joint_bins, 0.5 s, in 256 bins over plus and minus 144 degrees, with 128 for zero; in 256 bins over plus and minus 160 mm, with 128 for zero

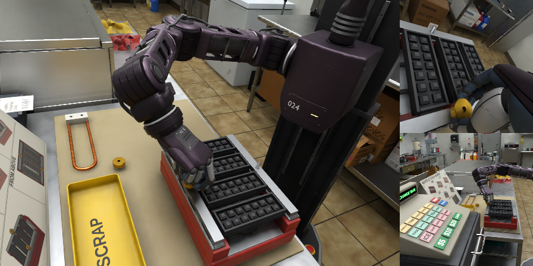R joints 101 23 -97 65 136 -79 -72, 530 -21 114, -1 0 -100, -35 94 0, 23, tips 13 20 105, 20 56 106, 5 56 105, -8 35 48, -18 34 44. Torso joints 537. Base. Camera 797 207 484, -62 -51 -60, -70 71 11

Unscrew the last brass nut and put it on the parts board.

130 127 124 126 132 128 124 129 128 117 129 128 138 129 128 136 129 128 126 131 128 128 130 128 128 128 128
